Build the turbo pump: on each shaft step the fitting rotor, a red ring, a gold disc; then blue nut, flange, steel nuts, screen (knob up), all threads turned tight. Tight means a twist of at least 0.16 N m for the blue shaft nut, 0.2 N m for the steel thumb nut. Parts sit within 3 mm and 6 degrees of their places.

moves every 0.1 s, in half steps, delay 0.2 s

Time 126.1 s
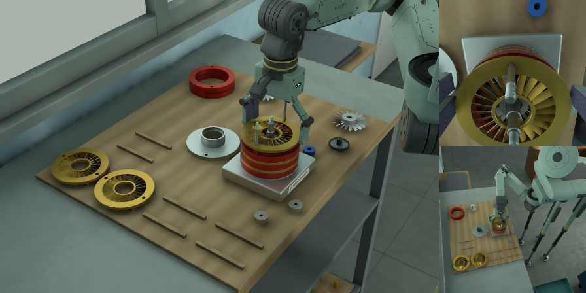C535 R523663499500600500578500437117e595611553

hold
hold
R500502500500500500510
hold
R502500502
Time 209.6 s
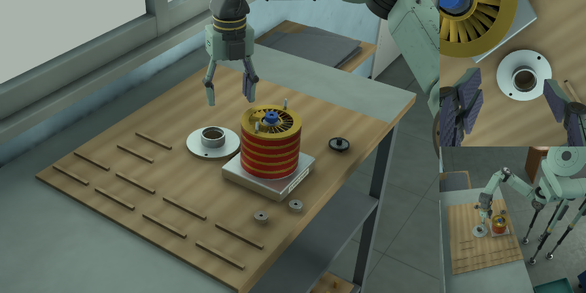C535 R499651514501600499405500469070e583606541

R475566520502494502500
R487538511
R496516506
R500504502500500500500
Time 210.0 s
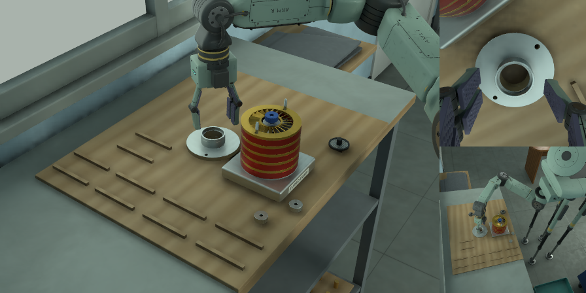C535 R492669520501600500407500464070e578615543

hold
hold
hold
R498516498
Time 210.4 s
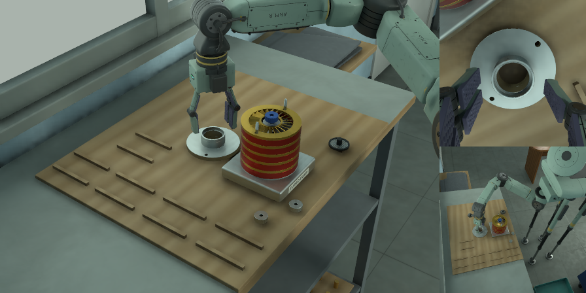C535 R491671520500600500407500464070e578616543

R498532498500498500500e498522504
R498536498
R500528500
R500514500
hold
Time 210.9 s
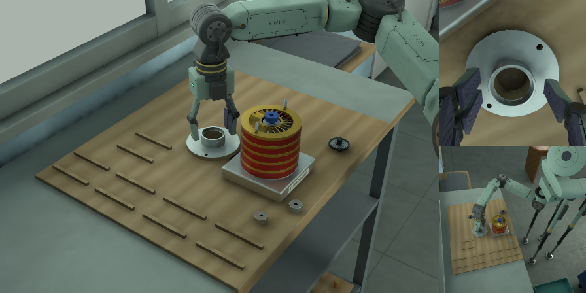C535 R491676520500600500407500463070e578619543

hold
R500500500500500500472
hold
hold
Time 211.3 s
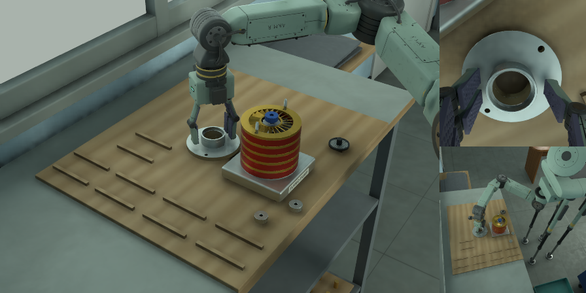C535 R491678520500600500407500463070e578620544

hold
hold
hold
hold
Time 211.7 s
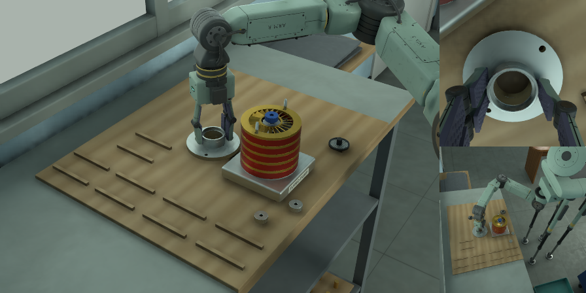C535 R491678520501600500407500463053e578620544

hold
hold
hold
R498486498500500502500
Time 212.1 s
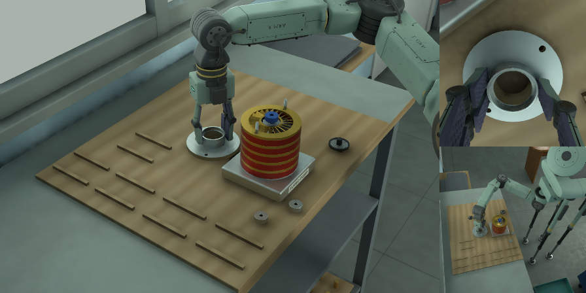C535 R491678520501600500407500463053e578620544

R500470498500502502500
R504448496500506500500
R508430495500508500500
R509418493500510500500
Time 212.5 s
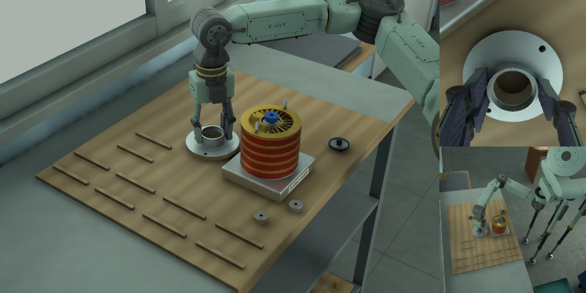C535 R491676520500600500407500463053e578619543

R511418493502510500500
R511422491502510500500
R511426491500510500500
R511426491500510500500
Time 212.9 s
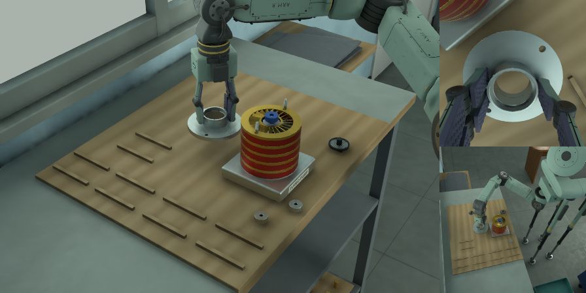C535 R492662519500600500405500470053e579611542

R511426491500510502500
R515428487500510502500
R519432483500510500500e509472491
R534440470500510500500
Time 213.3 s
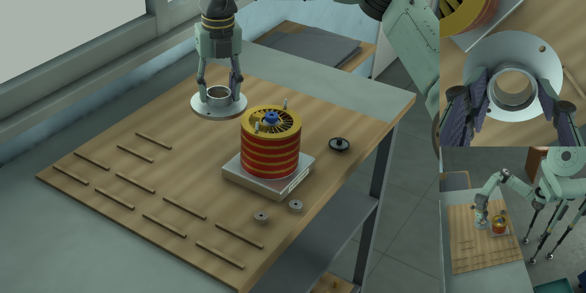C535 R495648517500600500403500476053e581604539

R551450455500512500500
R570466441500514500500
R579482431500516498500
R577498435500514498500
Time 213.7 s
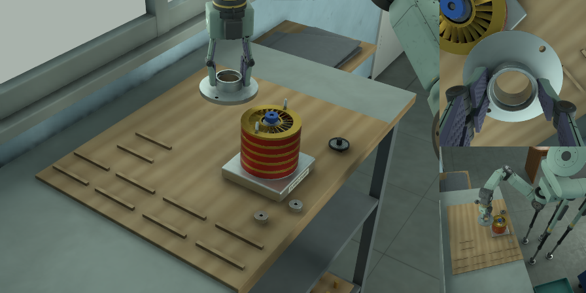C535 R501636511499600500401499484053e585598538

R566506442498512498500
R549508461498508500500e528502506
R532508472500506500500e511516511
R515502487e499516508
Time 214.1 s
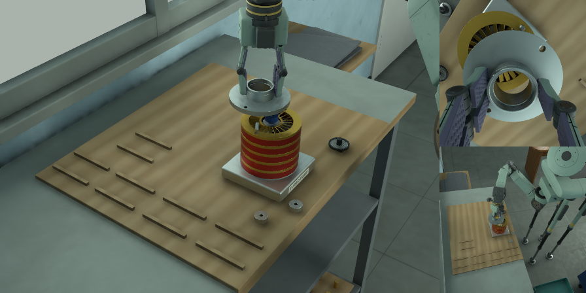C535 R516635498500600500400500494053e595594537

hold
hold
hold
R502496500
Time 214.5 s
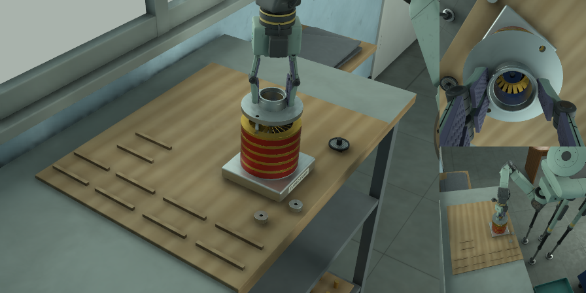C535 R520637494500600500400500497053e596596539

hold
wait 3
R500496500
R500498500498502498500
R500502500
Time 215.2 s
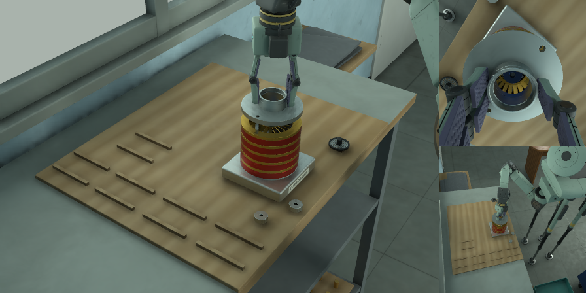C535 R520637494500600500400500497053e596596539

R500504498500500500500
R500506498
R500506500
R500506500
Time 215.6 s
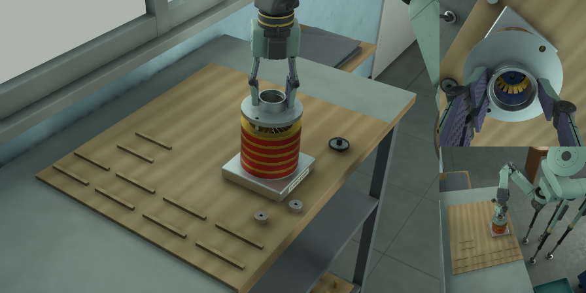C535 R520639494501600500400501497053e596597539

R500506500
R502506500
R502506500
R500504500
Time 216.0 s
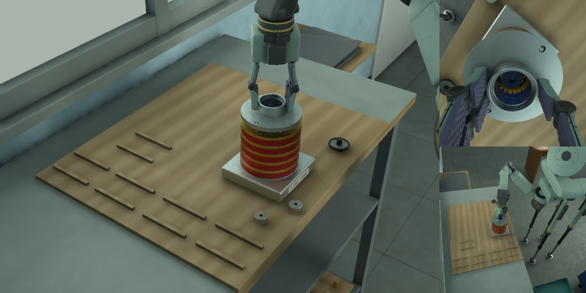C535 R520641494501600500400501497053e596597540

R500504498
R500506498
hold
R500498500
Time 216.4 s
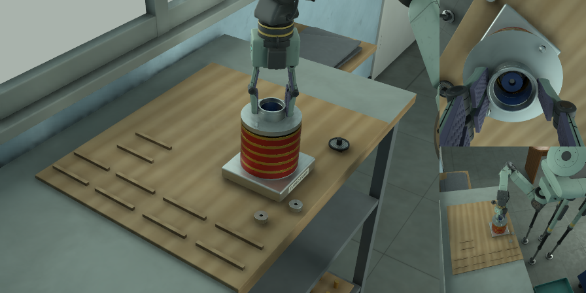C535 R520643494501600500400501497053e596598540

R500494500
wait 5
R500498498500500500511
hold
hold
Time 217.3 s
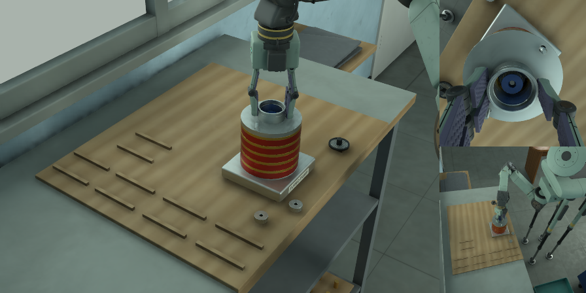C535 R520644495500600500400500497053e596599540

hold
R502496502
R502476500
R500452498500498500500
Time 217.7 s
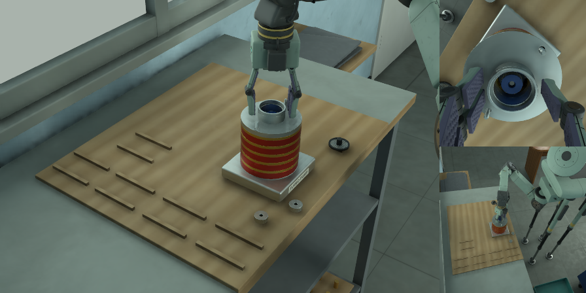C535 R520644494500600500400500497064e596598540

R498430494500490500500
R497428486500482500478
R494452464500474500500
R490486437500466500500
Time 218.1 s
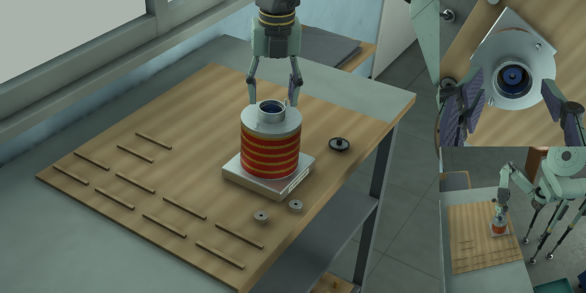C535 R520635494500600500400500495064e596595538

R484522411500460500500e433504489
R483548397500456500500e421514489
R483572399500452500500
R486590411498452500500
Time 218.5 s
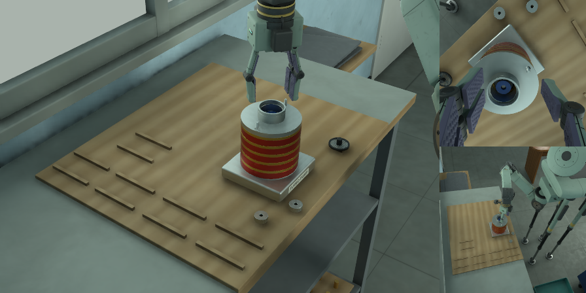C535 R518631482500600500404500472064e587593536

R490610435498452502500
R493620457498452502500
R496616470498456502500e457568509
R496606474498460500500
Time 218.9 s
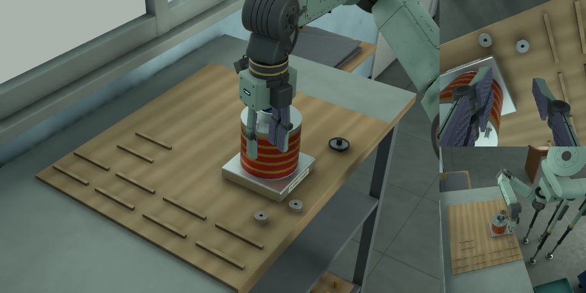C535 R515649464501600501419501442042e571599534

R497576482498472500500
R499548490500482502500
R500522496500492502500
hold
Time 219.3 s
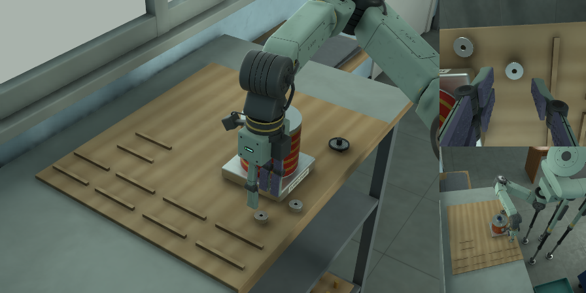C535 R514670459501600500438500422042e563610535

hold
hold
R500500500
hold
hold
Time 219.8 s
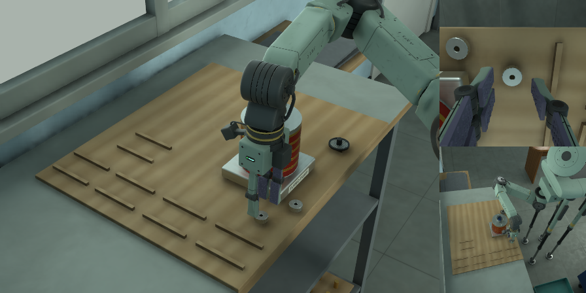C535 R514673458500600500441500420042e562612535

R500516500
R500532500
R502538498
R500528498
R500516500
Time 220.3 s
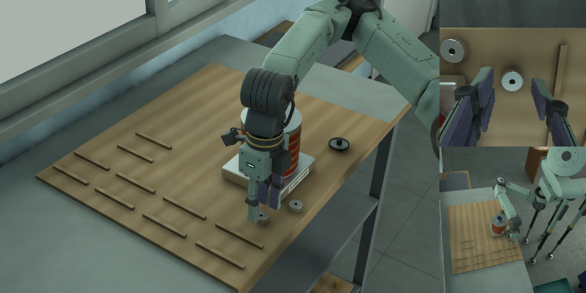C535 R514677458500600500441500420042e562613535

hold
hold
R502500500500500500471
hold
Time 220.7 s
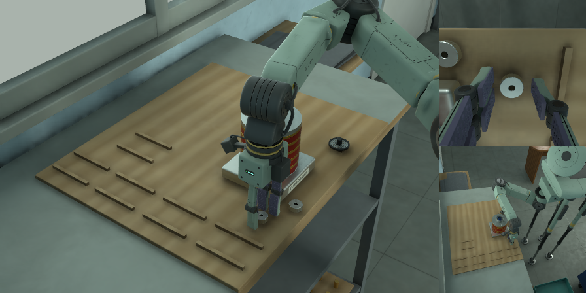C535 R514680458500600500441500420042e561615535

hold
hold
hold
hold
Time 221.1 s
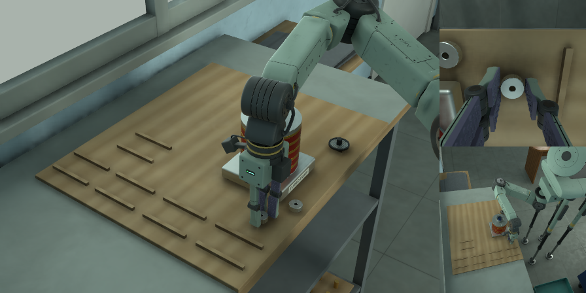C535 R514680458500600500441500420024e561615535

hold
hold
hold
hold
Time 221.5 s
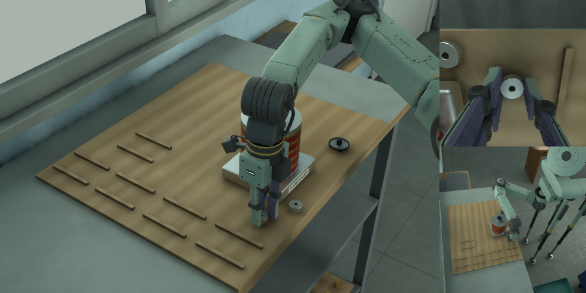C535 R514680458500600500441500420023e561615535

R500482502500496500500
R502464506500488500500
R503446514500478500500
R507436519500470500500
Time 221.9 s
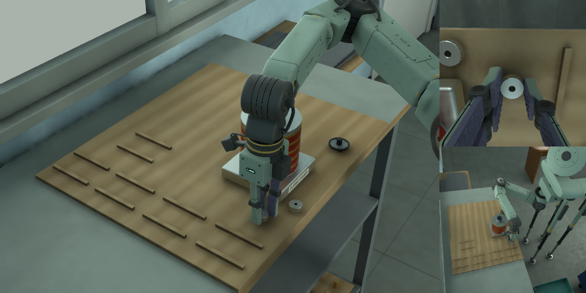C535 R514678458500600500442500418023e562614535

R508428525500466500500
R508428527500464500500e521496509
R508430525500466498500
R508430525502466498500
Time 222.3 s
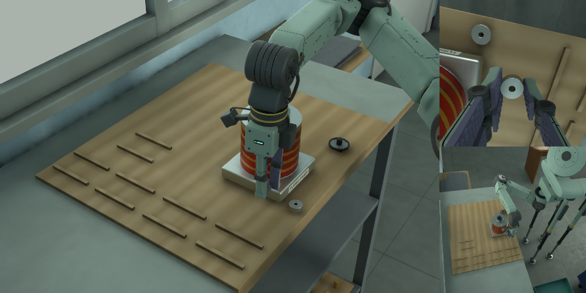C535 R516664463499600500461499408023e566611537

R508430525502466500500
R508430527500466500500
R508432529500464500500e528470500
R510430535500462500500e534466500
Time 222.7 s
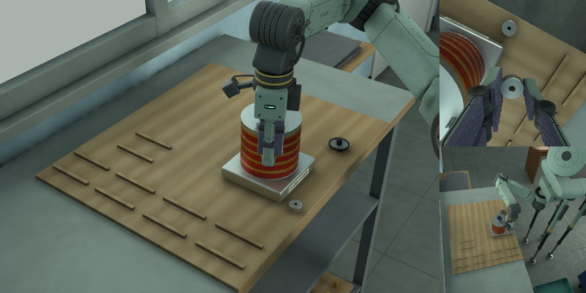C535 R517649468499600500485500401023e570610538

R520432558500456500500e553476510
R526438582500448498500e571486517
R535460607500442498500e601486521
R538484617502440500500e619482516
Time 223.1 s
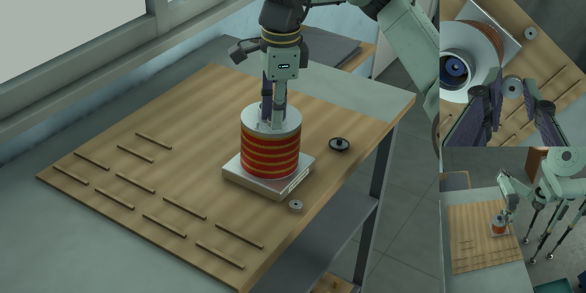C535 R521635477499600499514499401023e578605539

R537512609502444500500e609498513
R532530596502448500500e594510510
R520540565500466500500e560518508
R511536539e532520506
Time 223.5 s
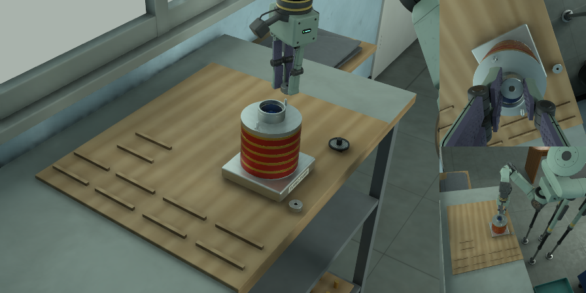C535 R528633500500600499552500415023e600603542

R505522516502496500500
hold
hold
hold
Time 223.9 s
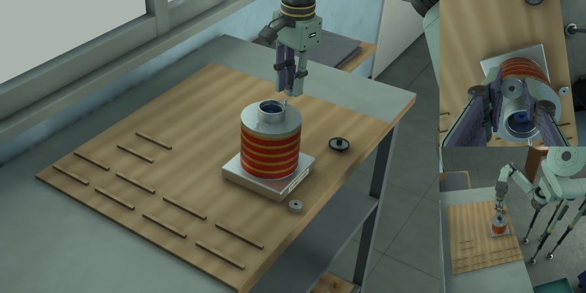C535 R531639507500600500561500421023e608607544

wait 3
R498500498
R496500496
R494500494
R493500491
